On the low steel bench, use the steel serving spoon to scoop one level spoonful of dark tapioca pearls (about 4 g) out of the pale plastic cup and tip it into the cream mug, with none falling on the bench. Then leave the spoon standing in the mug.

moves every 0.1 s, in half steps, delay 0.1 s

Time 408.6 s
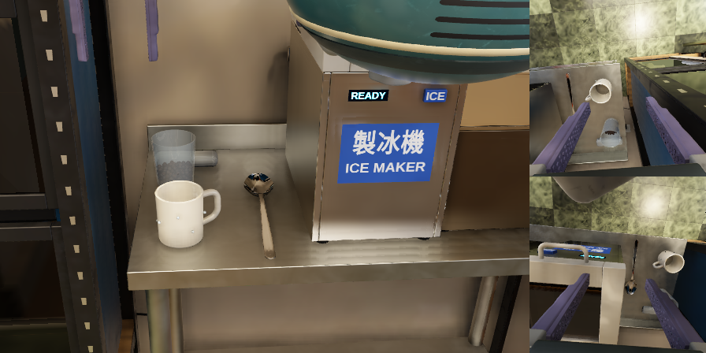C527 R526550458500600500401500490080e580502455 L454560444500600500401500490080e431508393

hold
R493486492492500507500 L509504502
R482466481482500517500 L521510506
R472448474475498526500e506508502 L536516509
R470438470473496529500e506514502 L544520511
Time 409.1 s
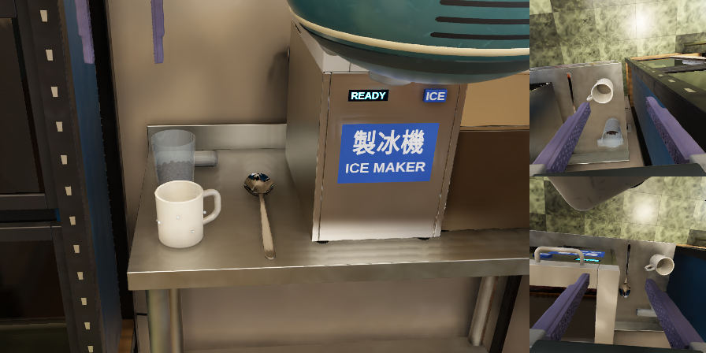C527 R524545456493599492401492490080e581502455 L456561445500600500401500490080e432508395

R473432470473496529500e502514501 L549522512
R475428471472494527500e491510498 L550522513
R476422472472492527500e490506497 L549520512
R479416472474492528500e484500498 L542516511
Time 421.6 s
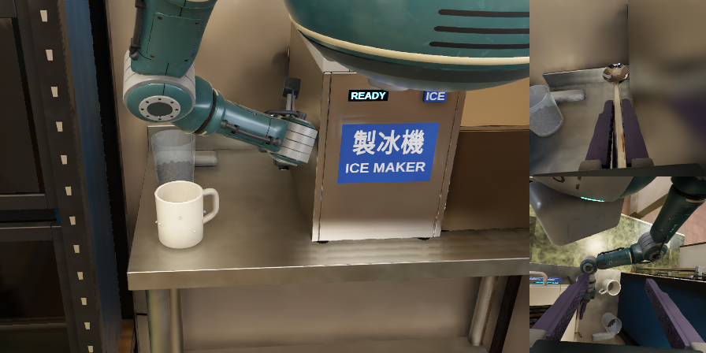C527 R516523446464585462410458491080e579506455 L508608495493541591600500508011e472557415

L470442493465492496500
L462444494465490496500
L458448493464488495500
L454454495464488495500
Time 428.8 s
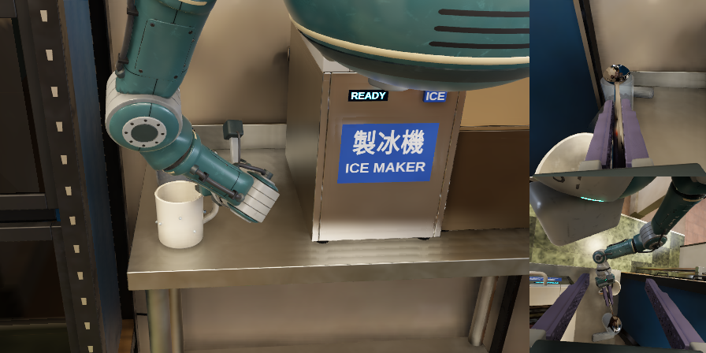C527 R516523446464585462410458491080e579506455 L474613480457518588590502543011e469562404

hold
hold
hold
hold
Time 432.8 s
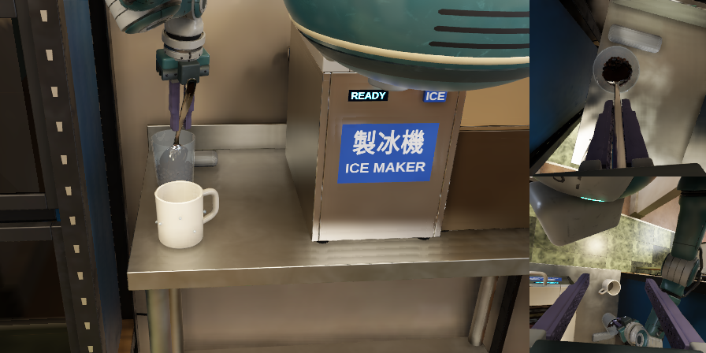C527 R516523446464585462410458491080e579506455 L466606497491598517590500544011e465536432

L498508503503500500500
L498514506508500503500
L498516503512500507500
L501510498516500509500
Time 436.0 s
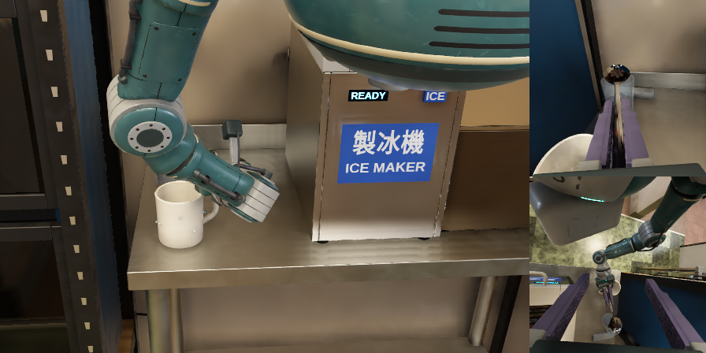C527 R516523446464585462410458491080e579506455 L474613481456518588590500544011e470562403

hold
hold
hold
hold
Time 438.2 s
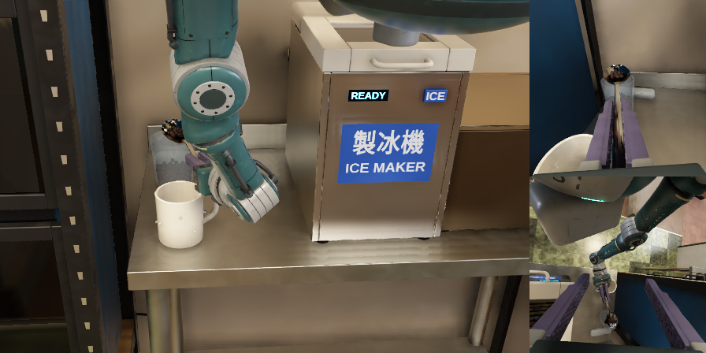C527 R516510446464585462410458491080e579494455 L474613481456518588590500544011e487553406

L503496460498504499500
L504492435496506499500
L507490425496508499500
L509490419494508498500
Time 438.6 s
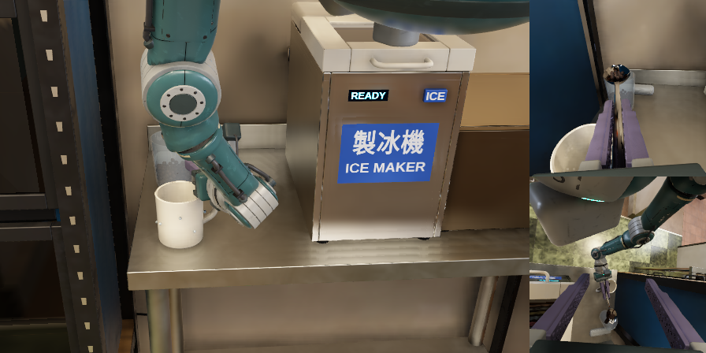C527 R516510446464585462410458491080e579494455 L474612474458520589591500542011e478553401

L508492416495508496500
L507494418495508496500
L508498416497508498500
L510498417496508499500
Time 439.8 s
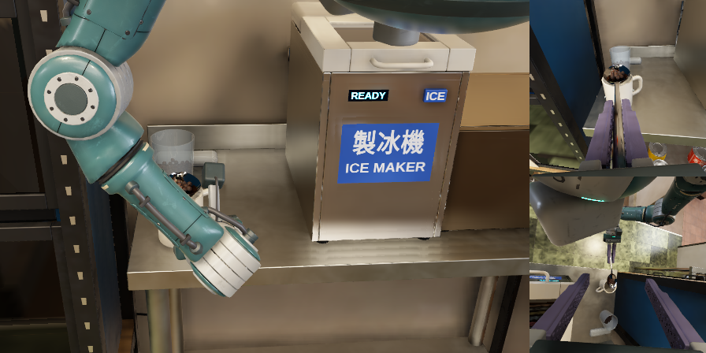C527 R516510446464585462410458491080e579494455 L478611429474532591596500528011e461548379

hold
hold
L503490502487496498500
L508478503472492494500
L508468509464490491500
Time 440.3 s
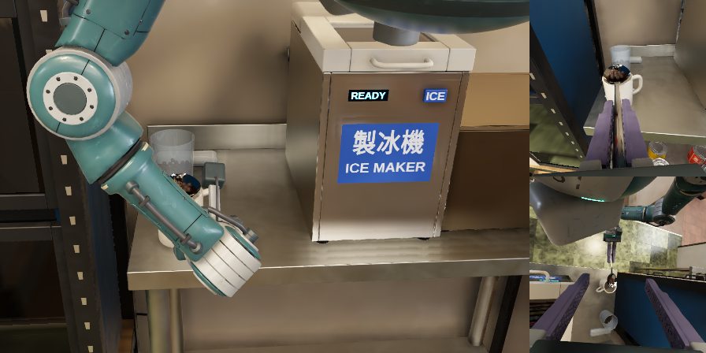C527 R516510446464585462410458491080e579494455 L479611429473535590596500529011e460547379

L507468510466492489500
L508468513466492489500
L506470515467492487500
L506470519468492486500
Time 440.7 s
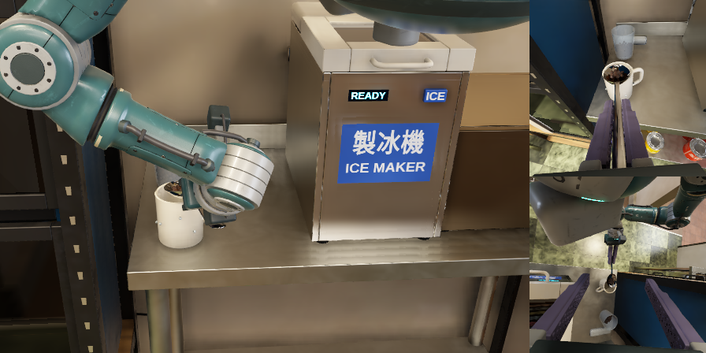C527 R516510446464585462410458491080e579494455 L480605431471559576594502535011e450540381

L503472520468492486500
L502474521468490486500
L500476523466490485500
L498478526466492485500
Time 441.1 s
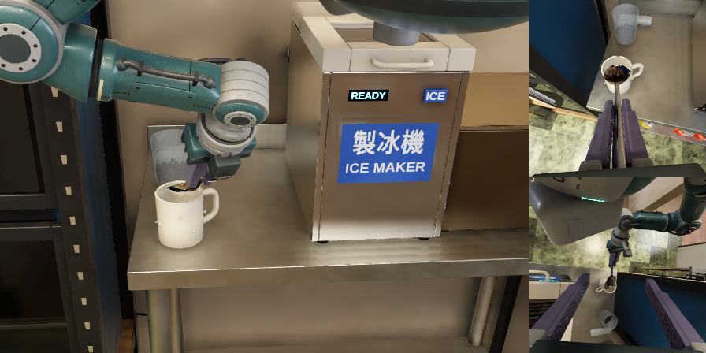C527 R516510446464585462410458491080e579494455 L481599435474577558592501540011e446536386

L495480526466492485500
L495482526466492485500
L492484527468490483500
L490488530469490481500
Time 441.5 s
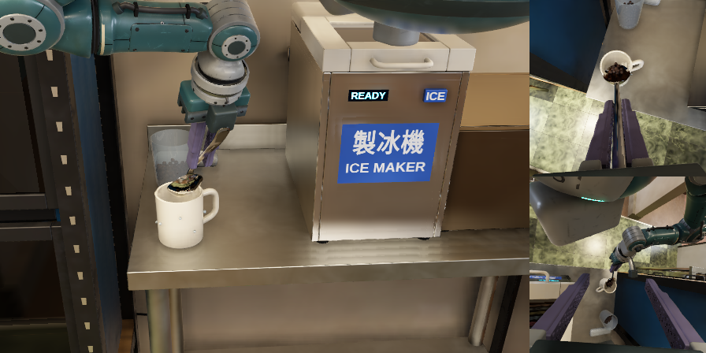C527 R516510446464585462410458491080e579494455 L480595440480591536589502545011e443531394

L489492532467490480500
L487494533469490481500
L487496533470492483500
L487502530475490484500
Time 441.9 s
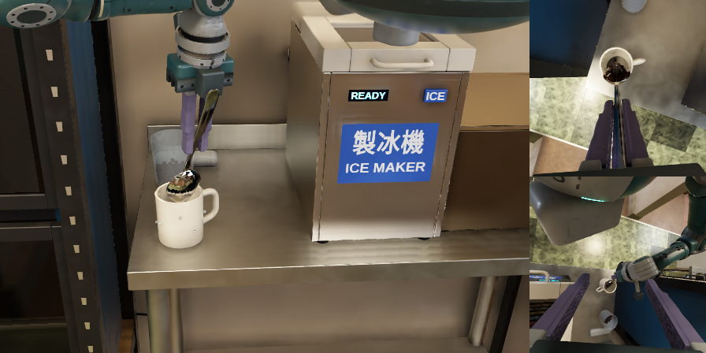C527 R516510446464585462410458491080e579494455 L478593447491599514586501551011e442527402

L489508527479490484500
L495514516490490493500
L500518507502492501500
L503524500511494508500
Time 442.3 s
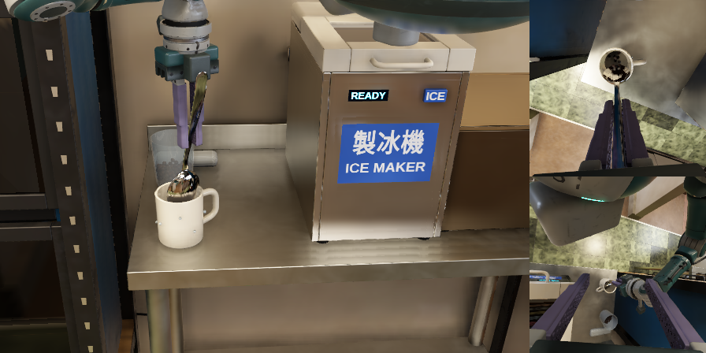C527 R516510446464585462410458491080e579494455 L476595452500600499583500556011e444527407

L502526497516498512500
L504528495518500513500
L504530495519500514500
L505534494519500514500
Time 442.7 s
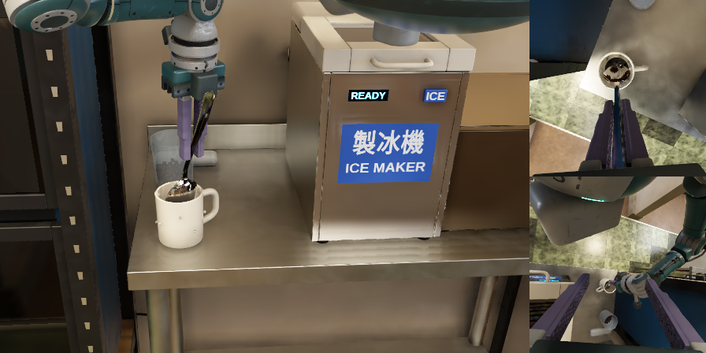C527 R516510446464585462410458491080e579494455 L476600452493599509581501558011e445530405

L506534492519500514500
L504534491518500513500
L506534492519500512500
L503534492514500511500
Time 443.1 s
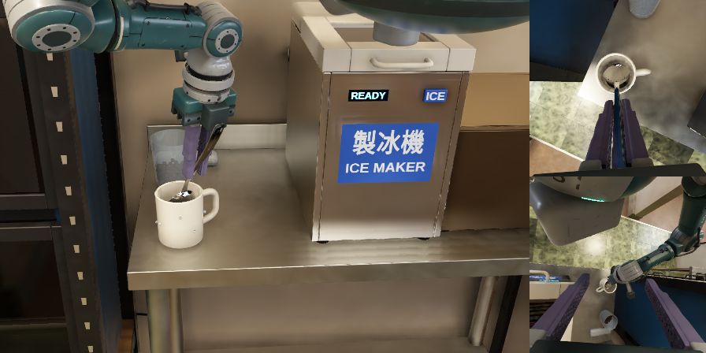C527 R516510446464585462410458491080e579494455 L477606451483596522581501558011e447534402

L505530494511500508500
L502518497506500505500
L501506498
hold
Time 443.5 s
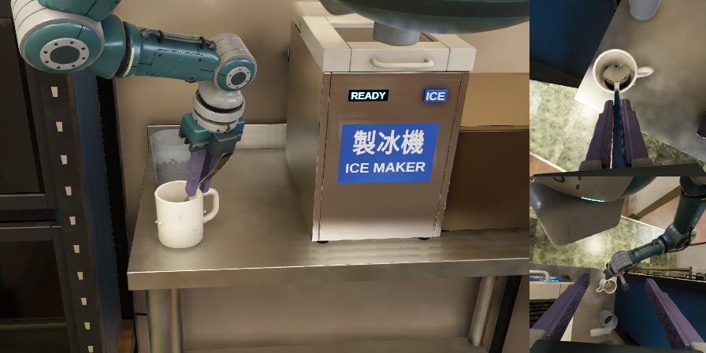C527 R516510446464585462410458491080e579494455 L478612449477593530581501558011e450538399

hold
hold
L500500500
hold
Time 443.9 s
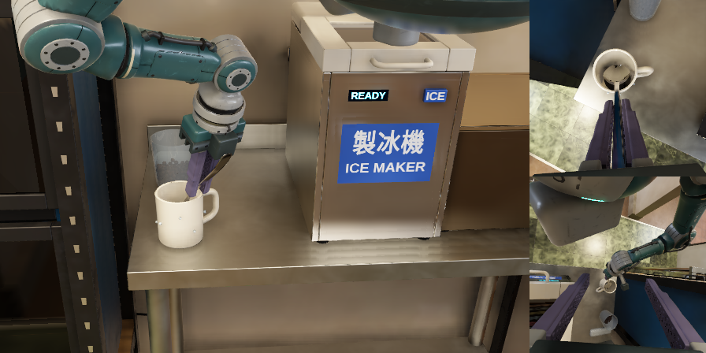C527 R516510446464585462410458491080e579494455 L478612449477593530581501558011e450538399

hold
hold
L500500500500500500540
L499500502500500500540
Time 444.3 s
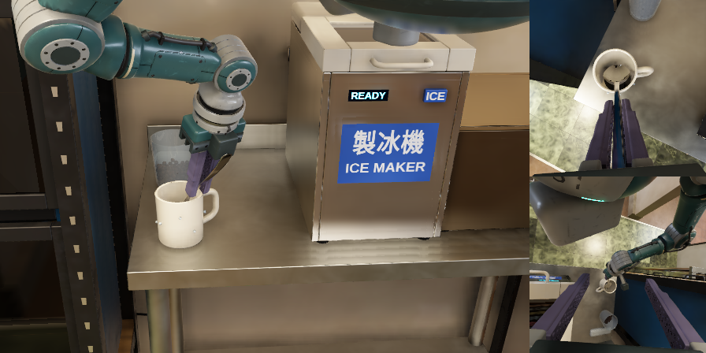C527 R516510446464585462410458491080e579494455 L478612449477593530581501558011e450538399

L499500502500500500540
L499500502500500500540
L500500500500500500540
L500500500500500500540
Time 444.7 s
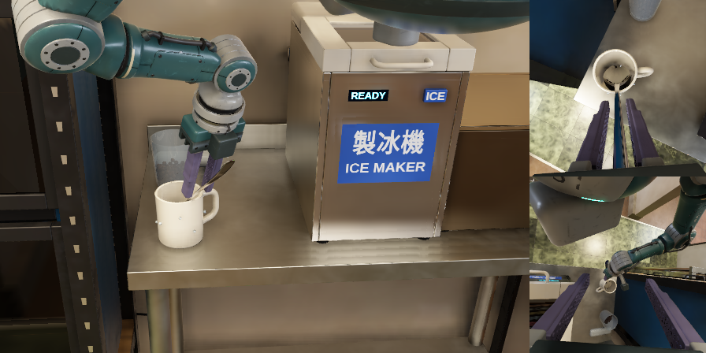C527 R516510446464585462410458491080e579494455 L478612450477593530581501558028e450538399

L500500500500500500540
L500500500500500500534
hold
hold
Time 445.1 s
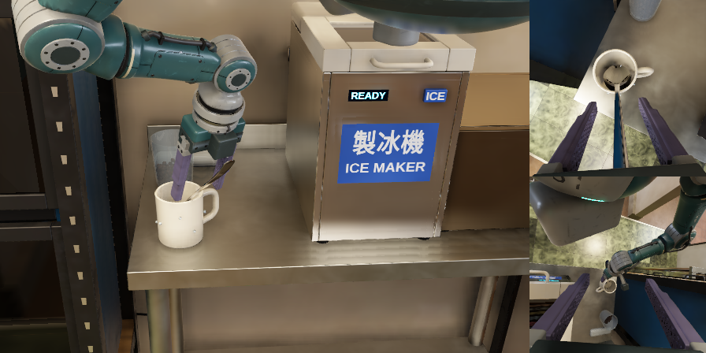C527 R516510446464585462410458491080e579494455 L478612450477593530581501558064e450538400

hold
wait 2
L500498500
L499498502
L498496503
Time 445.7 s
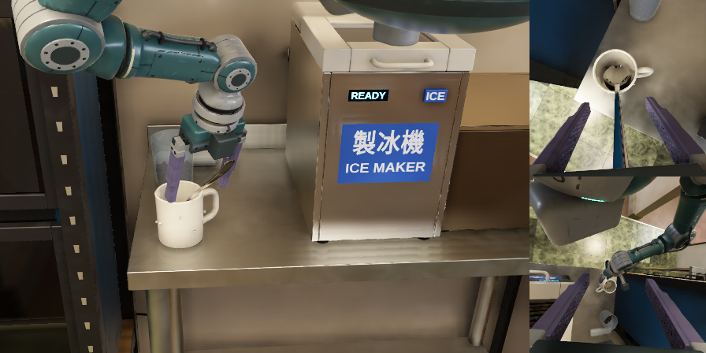C527 R516510446464585462410458491080e579494455 L478612450477593530581501558080e450538399

L494486508
L489466514
L487446518
L488434516
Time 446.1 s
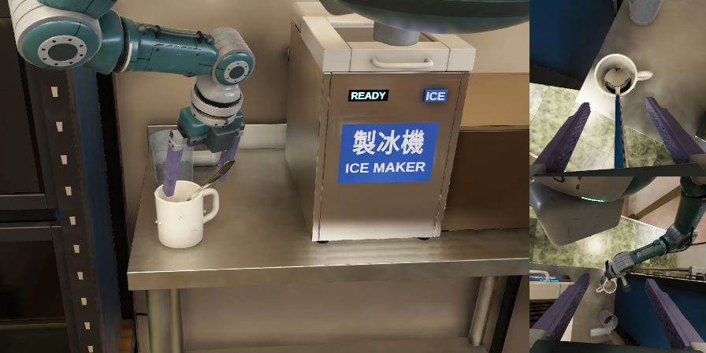C527 R516510446464585462410458491080e579494455 L477609451477593530581501558080e449536400

L492426514
L492420511
L493412510
L494404508
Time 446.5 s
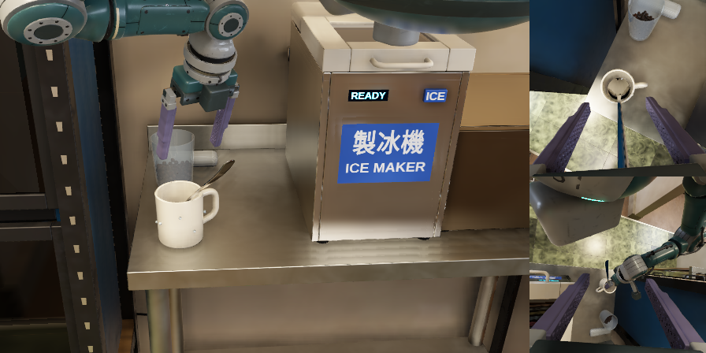C527 R516510446464585462410458491080e579494455 L475594454478593530581501558080e445531402

L496422505
L499458502
hold
hold
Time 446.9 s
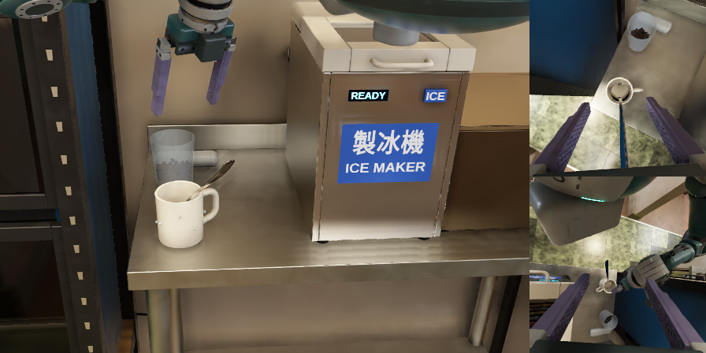C527 R516510446464585462410458491080e579494455 L474580455477593530581501558080e442526404

hold
hold
hold
hold
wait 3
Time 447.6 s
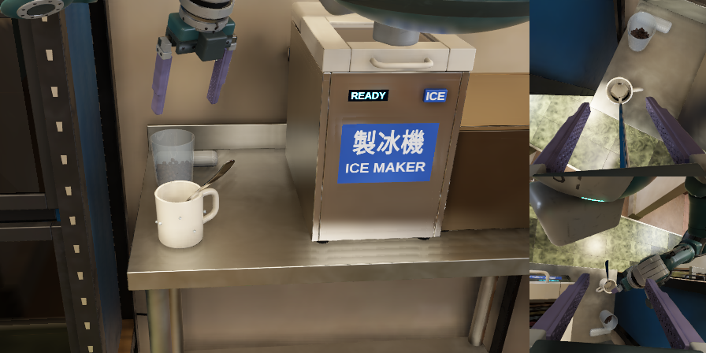C527 R516510446464585462410458491080e579494455 L474580455477593530581501558080e442526405

hold
hold
hold
hold
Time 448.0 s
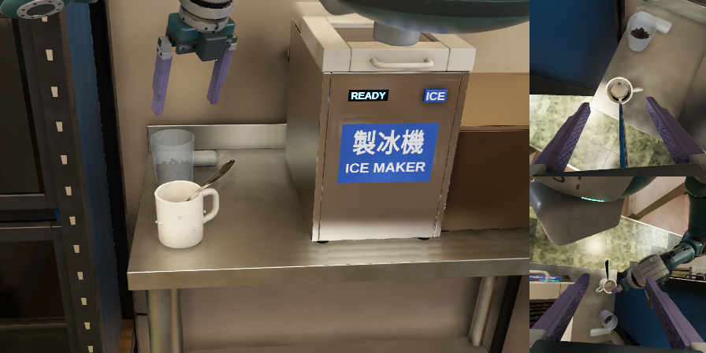C527 R516510446464585462410458491080e579494455 L474580455477593530581501558080e442526405

hold
hold
hold
hold
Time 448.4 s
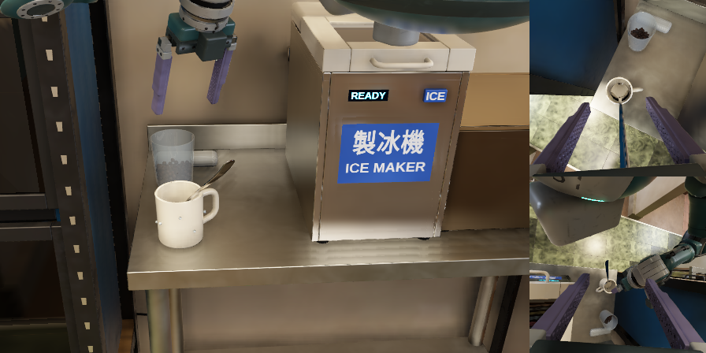C527 R516510446464585462410458491080e579494455 L474580455477593530581501558080e442526405

done
